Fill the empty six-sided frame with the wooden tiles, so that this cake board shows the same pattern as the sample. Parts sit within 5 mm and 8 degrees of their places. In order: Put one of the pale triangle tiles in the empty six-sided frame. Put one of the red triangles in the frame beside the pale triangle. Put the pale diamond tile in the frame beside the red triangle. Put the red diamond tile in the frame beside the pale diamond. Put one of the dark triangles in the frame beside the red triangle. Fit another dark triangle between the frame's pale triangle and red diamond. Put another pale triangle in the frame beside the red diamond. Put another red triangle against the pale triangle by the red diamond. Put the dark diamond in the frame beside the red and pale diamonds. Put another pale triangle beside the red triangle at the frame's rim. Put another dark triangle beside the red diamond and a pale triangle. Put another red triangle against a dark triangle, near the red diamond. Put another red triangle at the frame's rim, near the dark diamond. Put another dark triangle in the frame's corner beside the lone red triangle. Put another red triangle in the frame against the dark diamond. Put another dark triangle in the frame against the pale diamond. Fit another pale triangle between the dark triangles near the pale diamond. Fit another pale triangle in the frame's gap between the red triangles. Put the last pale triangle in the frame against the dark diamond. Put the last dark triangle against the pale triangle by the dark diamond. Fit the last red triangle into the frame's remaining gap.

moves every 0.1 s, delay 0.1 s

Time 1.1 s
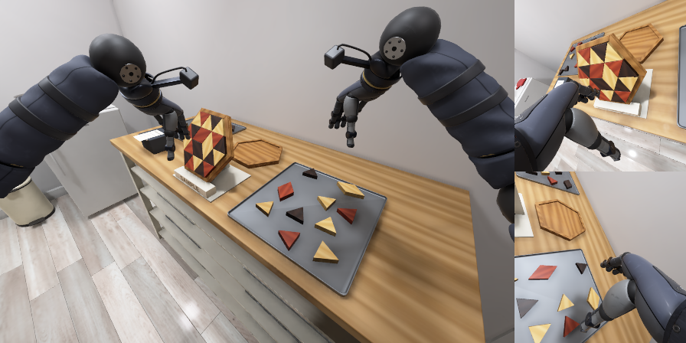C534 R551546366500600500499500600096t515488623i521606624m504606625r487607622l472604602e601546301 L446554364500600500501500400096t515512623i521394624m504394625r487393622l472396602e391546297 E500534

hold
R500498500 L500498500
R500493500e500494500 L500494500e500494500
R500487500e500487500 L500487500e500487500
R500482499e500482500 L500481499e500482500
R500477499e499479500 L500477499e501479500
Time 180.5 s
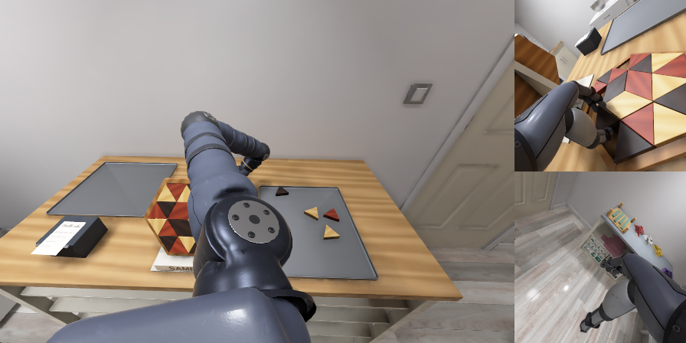C537 R642545201500600500598500518096t515488623i521606624m504606625r487607622l472604602e587545139 L466639399480598490587522544037t516480624i524427625m506427625r490458557l478459552e462552362 E580537

L500494500500501500500t500504500i499496500m500496500
L501485499500502500500t500507500i500493500m500492500r500501502l500500501
L510479496500507499500i500494500m500493500r500501504l501501504
L526476491500513499500l500501503
L543480487501520498500t499502500m500499500l501502505
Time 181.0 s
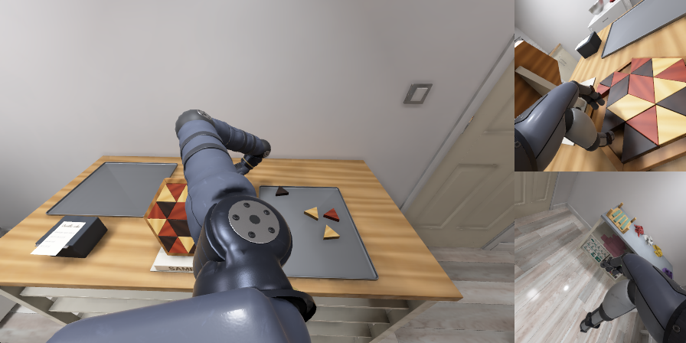C537 R642545201500600500598500518096t515488623i521606624m504606625r487607622l472604602e588545139 L470633397481598492590521537054t516487624i524419625m506418625r490459560l478459555e458550360 E580537

L555489483501526497500r500502504
L561496479500530497500
L561499477500532497500l500500502
L560500475499534496500r500500502
L558500474499536495500
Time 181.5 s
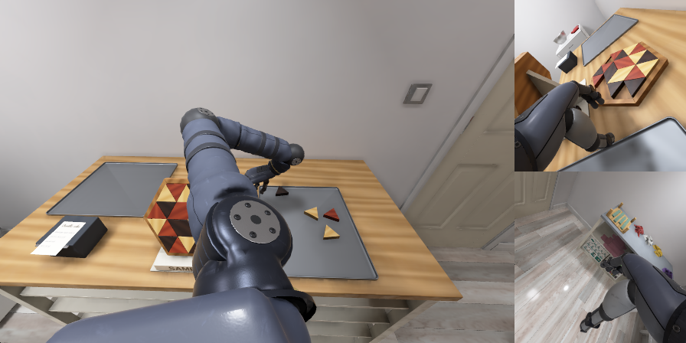C537 R642545201500600500598500518096t515488623i521606624m504606625r487607622l472604602e587545139 L496628389483599501598517493056t515489624i523418625m506418625r490461564l479461559e463550362 E580537

L557500473498537495500
L557500472498537496500r500499501
L556500470497537497500
L556501469497536497500
L555501468497534497500
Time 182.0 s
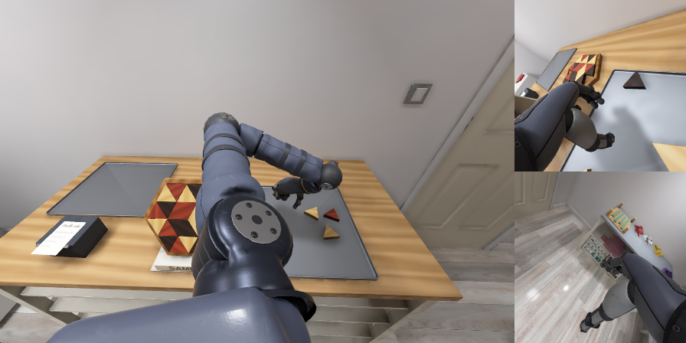C537 R642545201500600500598500518096t515488623i521606624m504606625r487607622l472604602e587545139 L528628374493600506572509432056t515489624i523418625m506418625r491460566l479461560e476555366 E580537

L554501466496533497500
L550506467496529498500
L544514470497524499500
L532521478498519499500
L519527487498514499500e516507499
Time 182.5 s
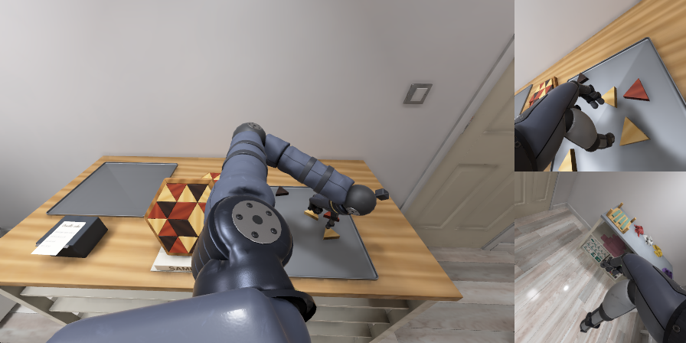C537 R642545201500600500598500518096t515488623i521606624m504606625r487607622l472604602e587545140 L556631357499600501524502403056t515489624i523418625m506418625r490460566l479461560e494563367 E580537

L508526494499509499500
L502518498
L499510499
L499504500
hold
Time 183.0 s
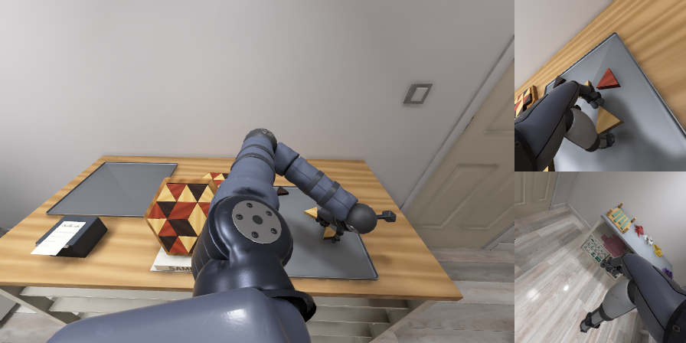C537 R642545201500600500598500518096t515488623i521606624m504606625r487607622l472604602e587545139 L561642353500600500510500400056t515489624i523418625m506418625r490460566l479461560e499566367 E580537

hold
L500500501t500495500i500504500m500504500
Li500505500m500505500
L500501501t500495500m500505500
Lt500496500i500504500m500505500
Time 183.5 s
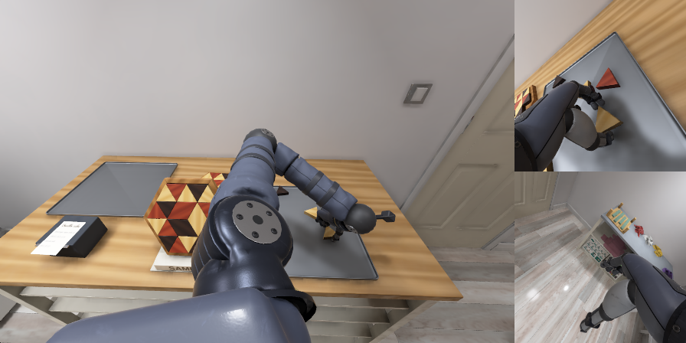C537 R642545201500600500598500518096t515488623i521606624m504606625r487607622l472604602e587545139 L561643354500600500510500400047t515484624i523423625m506423625r490460566l479461560e499566367 E580537

L500500500t500496500i500504500m500505500
Lt500496500i500504500
Lt500496500i500503500
L500498500i500501500
L500491500t501493499i500502500m500504499r500500497l500500498
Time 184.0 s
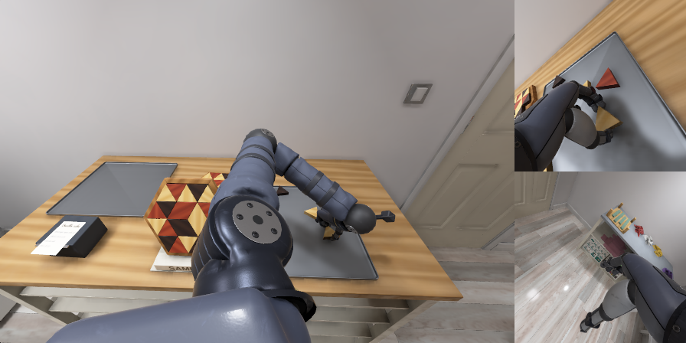C537 R642545201500600500598500518096t515488623i521606624m504606625r487607622l472604602e587545139 L561642354500600500510500400040t515481625i524426625m506427626r490460566l479461560e499566367 E580537

L498483501500499500500t501490498i500503499m500505498l501500497
L491473505500496500500i499504499
L481469510500493500500t500490498i499507499m500506498r500500497l501499497
L466475519500490500500m500506499
L454485526500488500500r499500497l500500498
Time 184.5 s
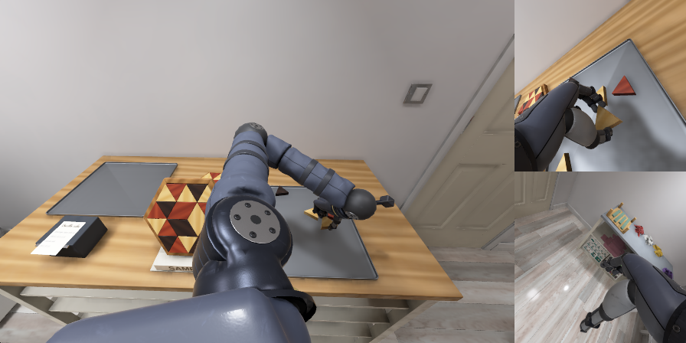C537 R642545201500600500598500518096t515488623i521606624m504606625r487607622l472604602e587545140 L555631357500600500517500401036t515479624i524427625m506428625r491460562l479460556e493562367 E580537

L448493529500486500500r499500497l500500498
L447498529500485500500
L447500530500485500500i499505499r500499497l500499498
L447500530500484500500
L447499529500483500500e460484483
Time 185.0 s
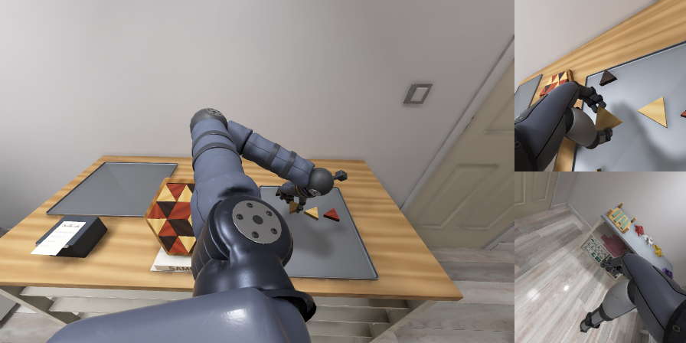C537 R642545201500600500598500518096t515488623i521606624m504606625r487607622l472604602e587545139 L525628374501600500546500411036t515479624i524428625m505429625r490459558l478459553e463549362 E580537

L447500529500483501500r500499499l500499498e465487483
L447500530500483500500e467487481
L447500530500484500500e471487481
L448499529500485501500m501504499r500499499e475489482
L449500529500486501500e479491484
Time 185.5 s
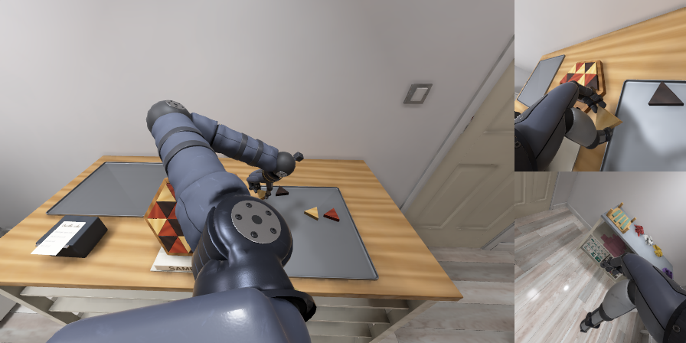C537 R642545201500600500598500518096t515488623i521606624m504606625r487607622l472604602e587545139 L499629388501600500568500427036t515479624i524428625m505429625r490458557l478458551e448543353 E580537

L453502526500488500500
L459504523500490500500r499499499
L468508518501492500500t500491499
L476510513501495501500
L486511508500497501500
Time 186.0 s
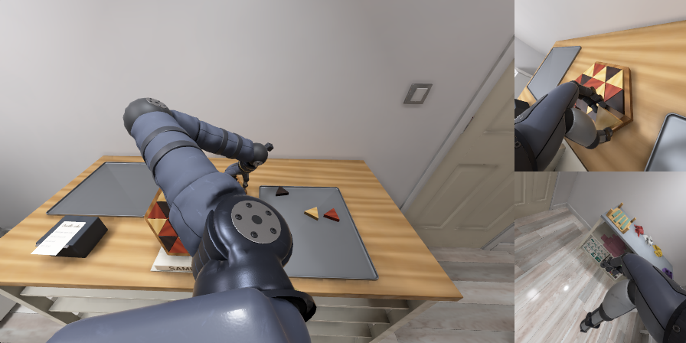C537 R642545201500600500598500518096t515488623i521606624m504606625r487607622l472604602e587545139 L476632401500600500581500442036t515479624i524428625m506429625r489457556l478458551e441540347 E580537

L494510504500498500500t501492499i499504500
L498506501t501493499i499503500m500503499
Lt501495499r500500501l501500501
Lt500496499i499502499m501502499r500501502l501501502
Lt500497500i499501500m501501500r500501503l501501503
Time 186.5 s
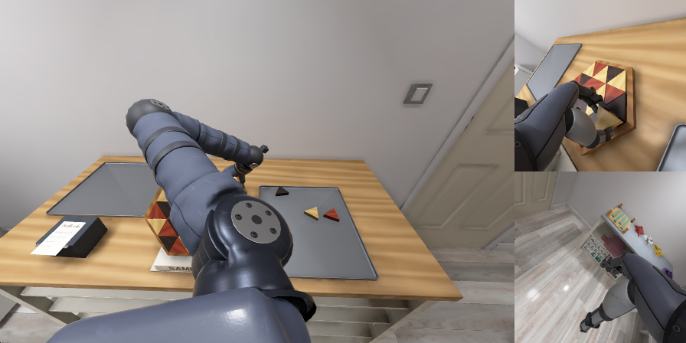C537 R642545201500600500598500518096t515488623i521606624m504606625r487607622l472604602e587545139 L474635402500600500582500443037t515480624i524427625m506429625r490457556l478458551e441541348 E580537

L500501500r500501503
L500505500500499500500t500493499i499503499m500503499
L501508499t500492499i499505499m500504499r500500499
L501507499t500494499i499503499m500503499l500500499
L500505500t500495499
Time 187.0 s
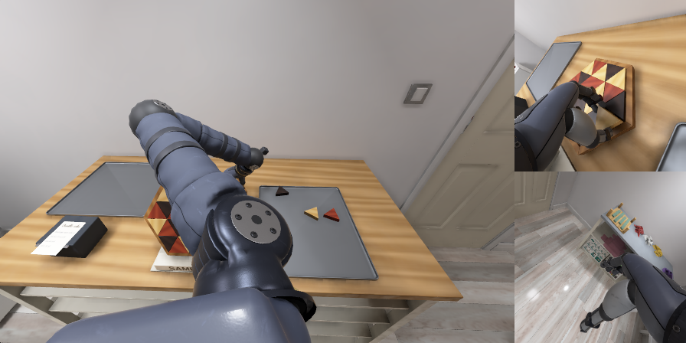C537 R642545201500600500598500518096t515488623i521606624m504606625r487607622l472604602e587545139 L474637402500600500583500444037t515479625i524427625m506428625r490458559l479459553e442542349 E580537

L498502501t500496499
L497500503r500500501l501500500
L496500503t500493499i499504500
L497500501500500501500t500490498i499505499m501504499r500499499
L500501500503500504500t501489498m501505499r500499498l500499499
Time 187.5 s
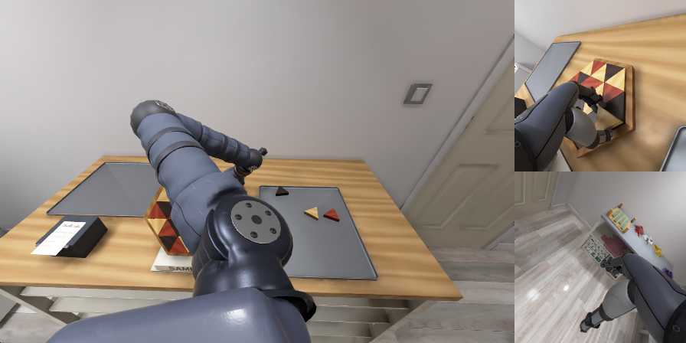C537 R642545201500600500598500518096t515488623i521606624m504606625r487607622l472604602e587545139 L473638403500600500583500444037t515479624i524428625m506429625r490458559l479459553e443542349 E580537

L503502499505500507500i499506499
L503503498506500509500m500505499r500499498l500499499
L503503498506500509500t500491499
L502502499504500506500t500492499i498505499m500504499l500500499
Lt500493499i499504499
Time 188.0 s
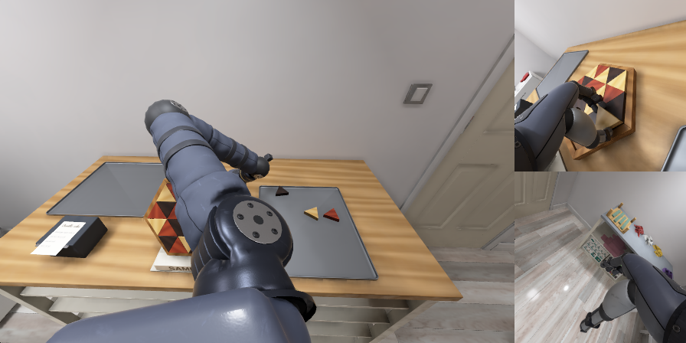C537 R642545201500600500598500518096t515488623i521606624m504606625r487607622l472604602e587545139 L474639402486599509582516445036t515479624i524428625m506429625r490457556l478458551e448543354 E580537

Lt501494499i499503499m501503499r500501501l500500501
Lt500496500i499502500m501502500r500501502l501501502
Lt500497500
L499500500t500499500i500501500m500501500r500500499l500500499
Lt500501500i500499500m500499500
L499500500t500502500i500498500m500498500
L499498500t500503500i500496500m500496500r500499499
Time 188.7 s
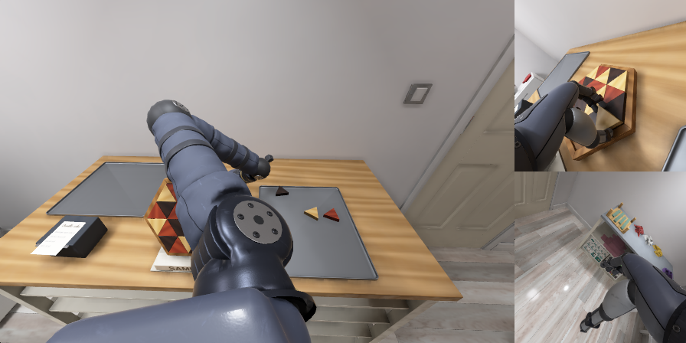C537 R642545201500600500598500518096t515488623i521606624m504606625r487607622l472604602e587545139 L474639403486599509582517445039t515481625i524427625m506428626r490458557l478459551e449543354 E580537

L501490500500504500500t500504500i500496500m500496500
L506482499500509500500t500507500i500492500m500491500r500500503l500500501
L520478496499519499500i499495500r500501503l501502505e487492489
L534480492499528499500t500504500m500495500r500502507l501501504
L541486489499534499500t500501500r500501504l501503504
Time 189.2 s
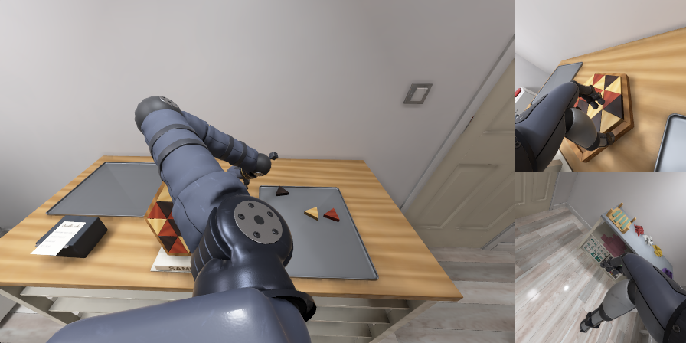C537 R642545201500600500598500518096t515488623i521606624m504606625r487607622l472604602e587545139 L479631402489599511569515429055t515488625i524419625m506418626r490458559l478460554e445540350 E580537

L542492487498537499500r500500504l501502503
L539497485498538499500r500500502l501501503
L534499484498537499500r500500502
L530500482498537499500r500500502
L527500481498538499500r500501501l500500501
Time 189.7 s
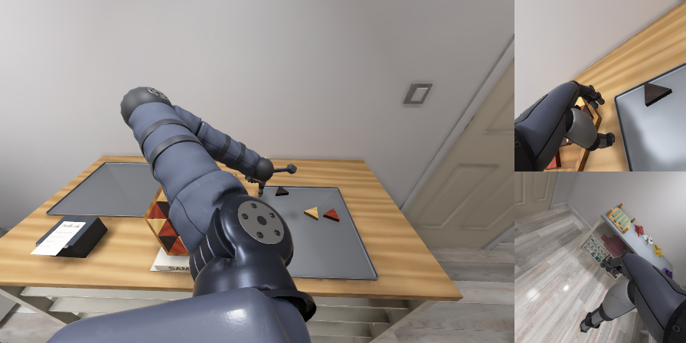C537 R642545201500600500598500518096t515488623i521606624m504606625r487607622l472604602e587545139 L502628393499599512502512401055t515488625i523419625m506418626r490459564l479461558e441534346 E580537

L523500480498538499500r500501501
L520500480498537500500r500501501
L518501479498537500500l500499501
L517500478498538500500
L514500476498538501500
